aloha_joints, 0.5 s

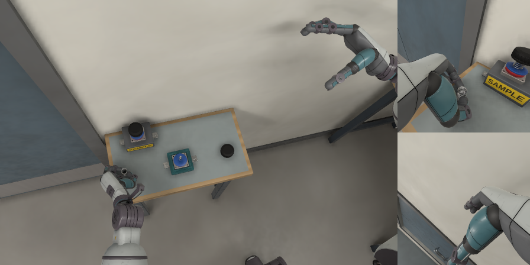R joints 30 51 10 128 -90 42 -113, 569 -240 610, 16 99 -5, 96 -15 23, 119, tips 21 -14 152, 30 130 154, 6 130 155. L joints 21 46 -27 104 15 -46 92, 699 305 8, 39 -49 -78, -79 -62 -1, 8, tips 24 -36 133, 27 -75 135, 9 -55 83. Torso joints 552. Camera 341 266 1284, 27 -21 -94, -48 -88 6
[0.370, 0.803, -0.475, 1.810, 0.267, -0.803, 1.611, 0.07, 0.024, -0.036, 0.133, 0.027, -0.075, 0.135, 0.009, -0.055, 0.083, 0.530, 0.897, 0.180, 2.228, -1.571, 0.726, -1.971, 1.00, 0.021, -0.014, 0.152, 0.030, 0.130, 0.154, 0.006, 0.130, 0.155, 0.552]

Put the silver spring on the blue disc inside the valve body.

[0.408, 0.803, -0.520, 1.935, 0.296, -0.894, 1.585, 0.00, 0.024, -0.041, 0.131, 0.027, -0.070, 0.133, 0.009, -0.056, 0.078, 0.531, 0.897, 0.180, 2.228, -1.571, 0.726, -1.971, 1.00, 0.021, -0.014, 0.152, 0.030, 0.130, 0.154, 0.006, 0.130, 0.155, 0.552]
